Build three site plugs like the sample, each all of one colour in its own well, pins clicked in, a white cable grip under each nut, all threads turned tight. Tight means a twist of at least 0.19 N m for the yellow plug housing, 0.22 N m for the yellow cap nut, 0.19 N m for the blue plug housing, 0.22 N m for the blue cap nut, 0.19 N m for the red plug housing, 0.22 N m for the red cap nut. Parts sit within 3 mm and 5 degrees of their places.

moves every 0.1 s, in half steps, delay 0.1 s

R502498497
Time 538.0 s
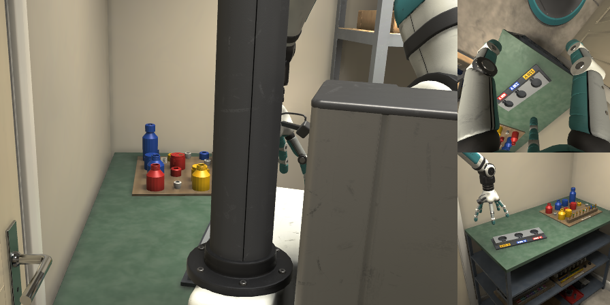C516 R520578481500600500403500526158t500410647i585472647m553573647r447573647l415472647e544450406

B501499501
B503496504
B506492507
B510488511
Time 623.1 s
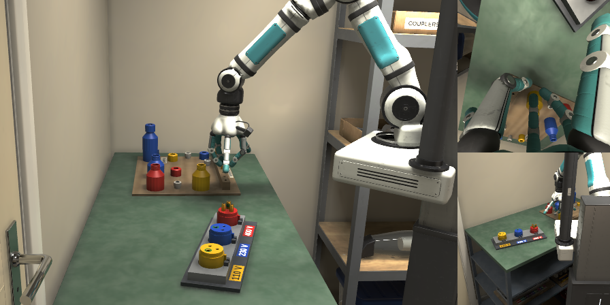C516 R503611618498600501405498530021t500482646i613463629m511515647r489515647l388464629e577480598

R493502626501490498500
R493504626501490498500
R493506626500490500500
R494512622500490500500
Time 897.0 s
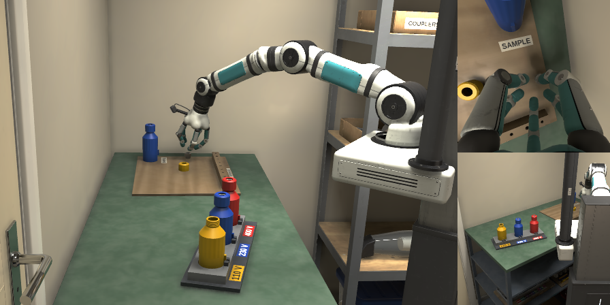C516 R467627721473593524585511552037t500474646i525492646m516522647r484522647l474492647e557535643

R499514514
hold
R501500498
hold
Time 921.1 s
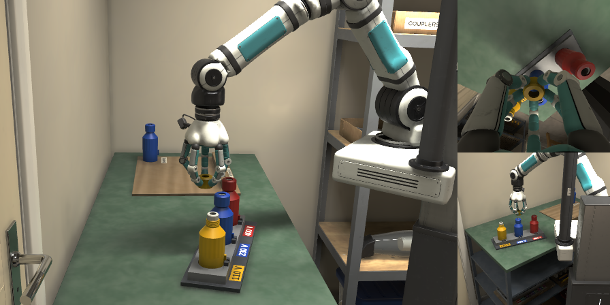C516 R491599537500600501599500483033t500476646i523493645m514520646r486520646l477492645e573484569

R524484377500440500500
R524494387500446500500
R521506407497464500500
R515516435497480500500
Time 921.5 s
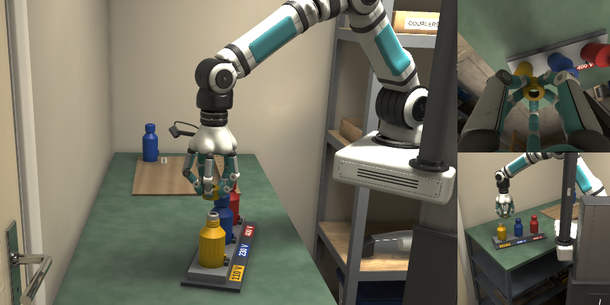C516 R495597512500600501597500523033t500476646i523493645m514520646r486520646l477492645e574487559

R510520465498488499500
R505518486
R503508500499498502500
R502502501
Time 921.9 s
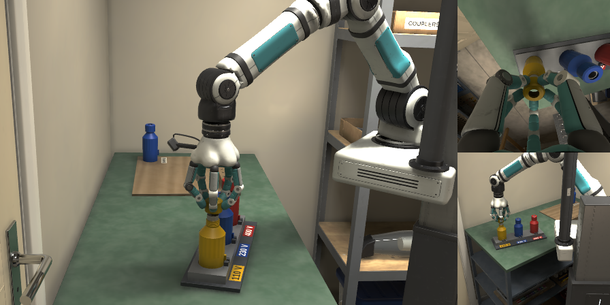C516 R496601505500600500595500531033t500476646i523493645m514520646r486520646l477492645e572490554

hold
hold
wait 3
R502498504
hold
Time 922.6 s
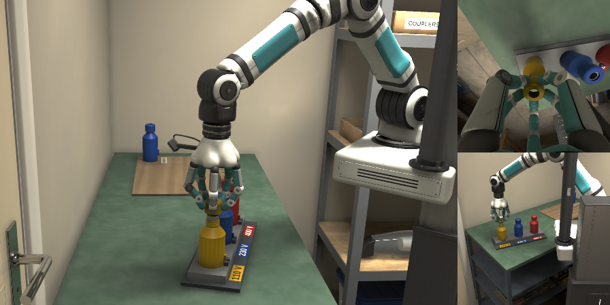C516 R496601505499600500595501531033t500476646i523493645m514520646r486520646l477492645e572490554

hold
hold
R502500501
R502504501
R502508501
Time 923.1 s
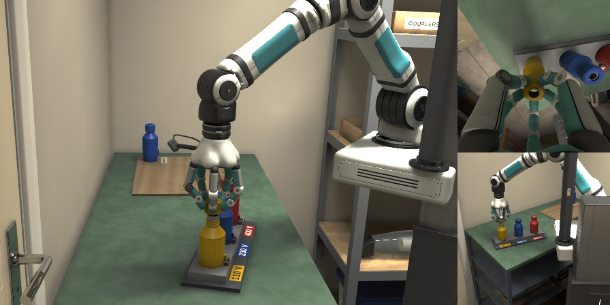C516 R496601505499600500595501531033t500476646i523493645m514520646r486520646l477492645e572490554

R503510502502500501500
R503510502
R502508501
R502508501
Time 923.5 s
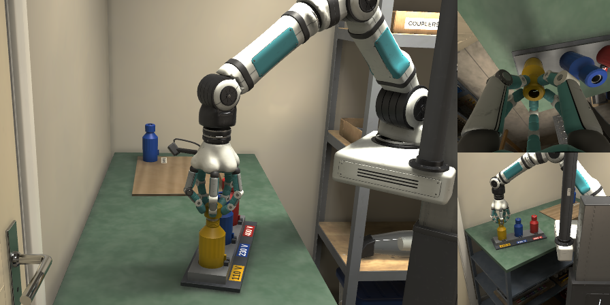C516 R496604505499600501595501531033t500476646i523493645m514520646r486520646l477492645e572490554

R502508501
R503510500
R503508500
hold
